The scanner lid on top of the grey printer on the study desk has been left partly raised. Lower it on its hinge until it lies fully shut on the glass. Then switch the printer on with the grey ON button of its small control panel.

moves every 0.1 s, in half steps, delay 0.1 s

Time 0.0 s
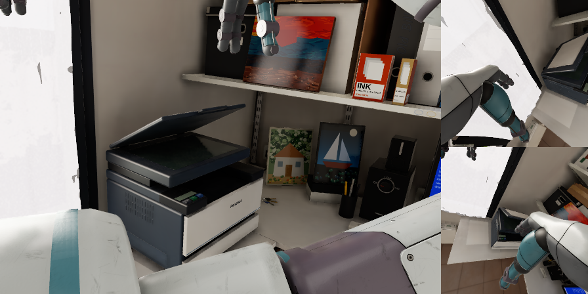C517 R509498385501600501460500592119t521486652i530630654m506630655e594518316 L411490399500600500539500408119t521513652i530370654m506370654e329482324

hold
Rt509505502i500504498m500501500
Rt546532501i502518492m500511498
Rt571569484i504529484m500528494
Rt561599459i506535476m500542485
Rt512605443i506531473m501543476
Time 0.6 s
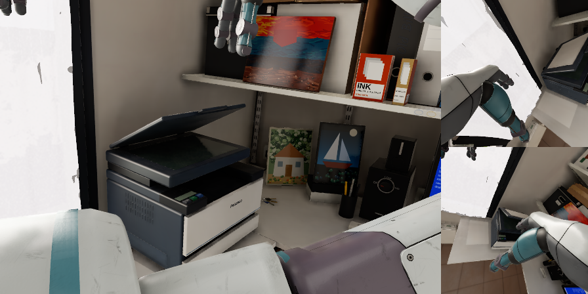C517 R509498385501600501460500592108t569517652i532648645m506644653e594518316 L411490399500600500539500408119t521513652i530370654m506370654e329482324

Rt478575455i504520481m501524484
Rt477534480i501506494m500512489
Rt490508496i498497503m500503497
Rt497490508i491469523m499472518
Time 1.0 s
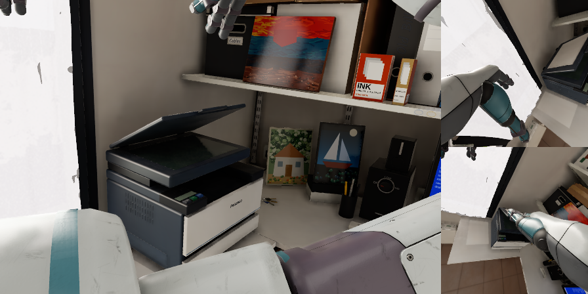C517 R509498385501600501460500592036t580623595i537674624m506685631e594518316 L411490399500600500539500408119t521513652i530370654m506370654e329482324

Rt490474515i488428533m499413522
Rt477458513i492403523m501380481
Rt463448499i498423506m503407446
Rt466457493i501460497
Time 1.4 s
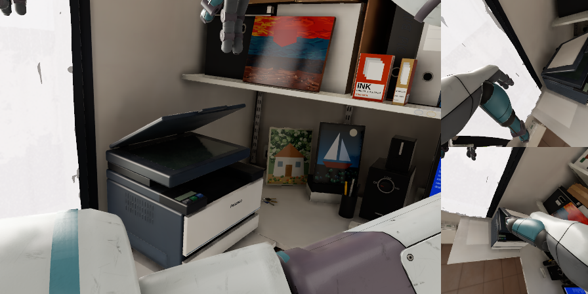C517 R509498385501600501460500592000t566599610i524604658m506595649e594518316 L411490399500600500539500408119t521513652i530370654m506370654e329482324

Rt478473494m501492478
Rt489492493i500498499m501498492
Rt497499496i500495499m500500494
R495504514500498500500t498499498i501495499
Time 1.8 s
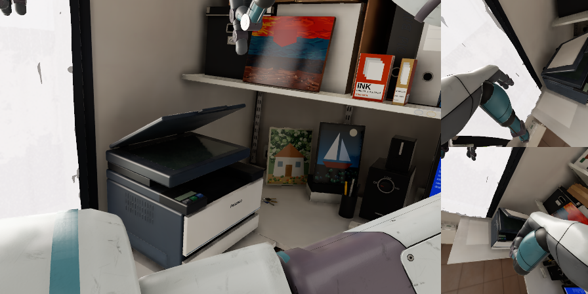C517 R509498385501600501460500592000t533556605i525566655m508555598e594518316 L411490399500600500539500408119t521513652i530370654m506370654e329482324

R490508532500496500500t498499498i501496499m500500498
R481516561500494500500t498500498
R471524586500490500500t499501498
R467528602501488502500
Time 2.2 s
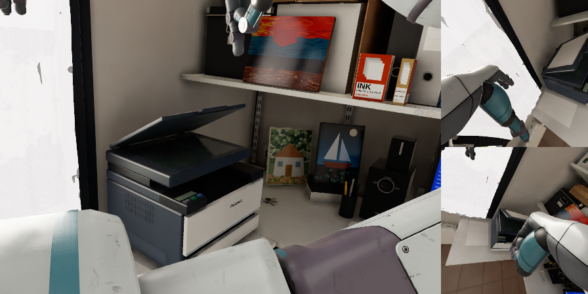C517 R507500392501600501458500591000t530554601i526561654m508554593e592516318 L411490399500600500539500408119t521513652i530370654m506370654e329482324

R466530606502488501500
R466530606502488501500t500501499
R466528606503488503500
R466530606503488503500
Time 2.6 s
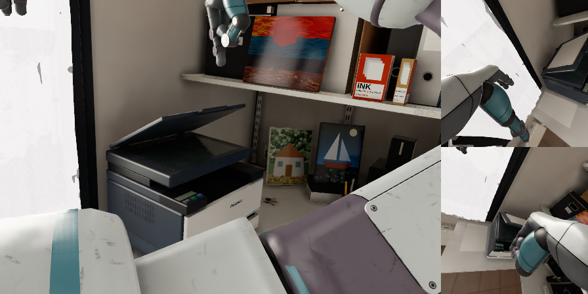C517 R500505413501600500450500587000t530554600i526561654m508554593e587508325 L411490399500600500539500408119t521513652i530370654m506370654e329482324

R466532606503488503500
R466534606502488501500
R468534606504488501500
R468534606505488503500
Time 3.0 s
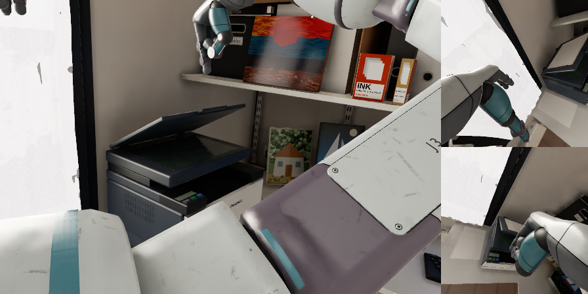C517 R493512435500600500442500582000t530555600i526561654m508554593e578499335 L411490399500600500539500408119t521513652i530370654m506370654e329482324

R470536603503488503500
R470540603503488503500
R470544603502488501500
R471546603502488501500
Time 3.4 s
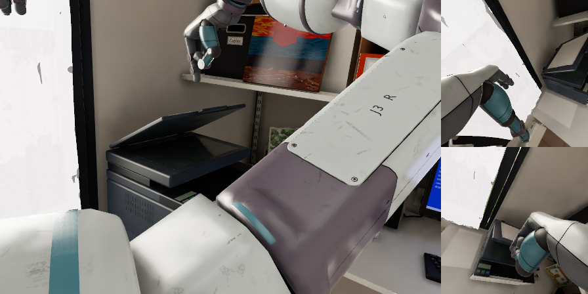C517 R486519457499600501435499576000t530555600i526561654m508554593e568495348 L411490399500600500539500408119t521513652i530370654m506370654e329482324

R471550601503488503500
R473558594503488503500
R478566587502488501500
R487570570504492501500
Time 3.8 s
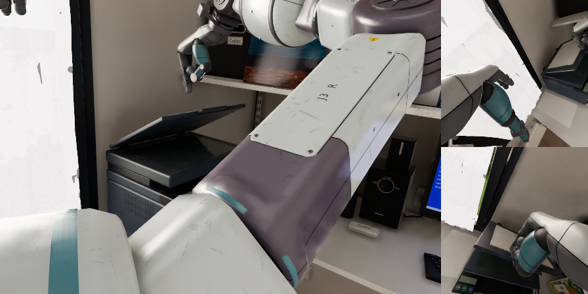C517 R480529477498600501429498570000t530555600i526561654m508554593e556496364 L411490399500600500539500408119t521513652i530370654m506370654e329482324

R496568547504496501500
R503558520502498501500e503520512
R510550499e516518498
R519552485e530522488
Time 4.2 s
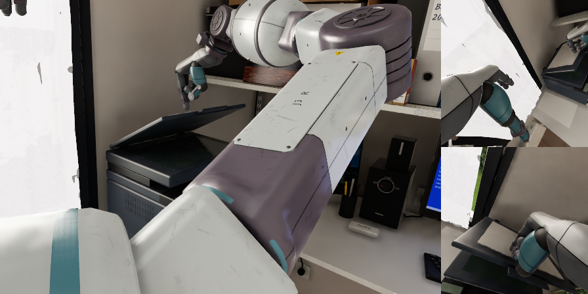C517 R478543488498600501426497567000t530555600i526561654m508554593e551501372 L411490400500600500539500408119t521513652i530370654m506370654e328482324

R525564479e539530483
R526572481e541532483
R524574483i500498499
R519572487
